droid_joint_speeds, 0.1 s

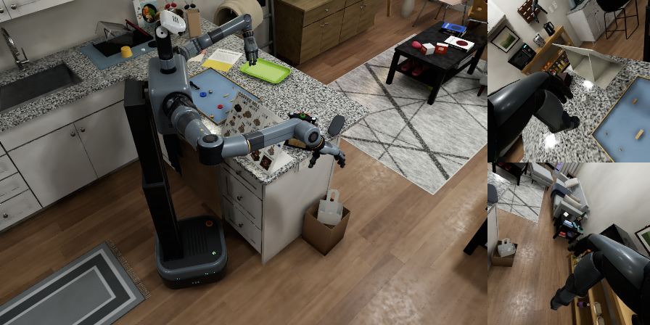R joints 52 95 -52 100 86 -50 20, 641 -444 394, -1 0 -100, 100 7 -1, 96, tips 16 -13 122, 29 106 123, 6 107 124, -18 107 121. L joints 24 66 3 71 99 -103 -80, 528 517 315, 0 0 -100, -20 98 0, 40, tips 16 -19 123, 26 -75 124, 6 -75 125, -13 -40 67. Torso joints 925. Base. Camera 140 -1437 1494, 12 69 -71, 98 -19 -2

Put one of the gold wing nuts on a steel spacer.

[0.26, -0.71, -0.10, -0.63, -0.27, -0.33, -0.10, 0.00, 0.000, 0.000, 0.000, 0.000, 0.000, 0.000, 0.000, 0.000, 0.000, 0.000, 0.000, 0.000, 0.87, -0.27, -0.62, -0.92, -0.37, -0.09, -0.29, 0.59, 0.000, 0.000, 0.000, 0.000, 0.000, 0.000, 0.000, 0.000, 0.000, 0.000, 0.000, 0.000, 0.000, -0.008, 0.000, -0.01]
